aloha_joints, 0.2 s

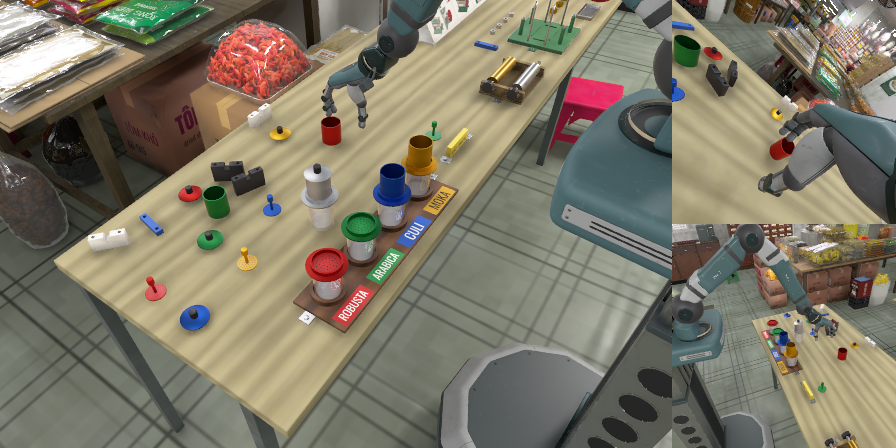R joints -3 46 107 -11 0, 640 43 136, 1 0 -100, 100 4 1, 69, tips 15 4 125, 24 89 125, 6 89 125. Torso joints 771. Base. Camera -3 754 775, 49 -50 -71, -75 -66 -5
[-0.047, 0.807, 1.863, -0.186, 0.004, 0.72, 0.015, 0.004, 0.125, 0.024, 0.089, 0.125, 0.006, 0.089, 0.125, 0.771, 0.000, 0.000, 0.000]

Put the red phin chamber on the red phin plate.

[-0.005, 0.940, 1.664, -0.128, 0.004, 0.73, 0.015, 0.004, 0.125, 0.024, 0.089, 0.125, 0.006, 0.089, 0.125, 0.771, 0.000, 0.000, 0.000]
